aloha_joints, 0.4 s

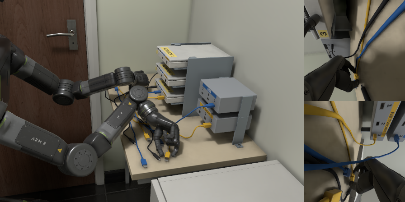R joints 59 2 -40 75 -37 -111 15, 606 -214 10, -21 -76 -61, 95 -31 7, 12, tips 12 28 124, 15 66 125, 6 43 74, -10 40 66, -21 39 59. L joints 52 15 -29 87 -30 -94 2, 630 321 11, -4 79 -61, -99 -11 -7, 10, tips 12 -29 124, 15 -64 126, 7 -43 74, -10 -40 66, -22 -39 60. Torso joints 164. Base. Camera 330 -893 576, 27 85 -46, 96 -28 4
[0.900, 0.260, -0.514, 1.515, -0.520, -1.646, 0.040, 0.10, 0.012, -0.029, 0.124, 0.015, -0.064, 0.126, 0.007, -0.043, 0.074, -0.010, -0.040, 0.066, -0.022, -0.039, 0.060, 1.025, 0.038, -0.698, 1.309, -0.638, -1.937, 0.258, 0.12, 0.012, 0.028, 0.124, 0.015, 0.066, 0.125, 0.006, 0.043, 0.074, -0.010, 0.040, 0.066, -0.021, 0.039, 0.059, 0.164, 0.000, 0.000, 0.000]

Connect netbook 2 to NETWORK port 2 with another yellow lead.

[0.897, 0.262, -0.513, 1.513, -0.518, -1.641, 0.042, 0.00, 0.015, -0.035, 0.124, 0.016, -0.057, 0.126, 0.007, -0.043, 0.074, -0.010, -0.040, 0.066, -0.022, -0.039, 0.060, 1.025, 0.037, -0.692, 1.302, -0.634, -1.938, 0.265, 0.00, 0.016, 0.032, 0.124, 0.015, 0.062, 0.125, 0.006, 0.043, 0.074, -0.010, 0.040, 0.066, -0.022, 0.039, 0.059, 0.163, 0.000, 0.000, 0.000]
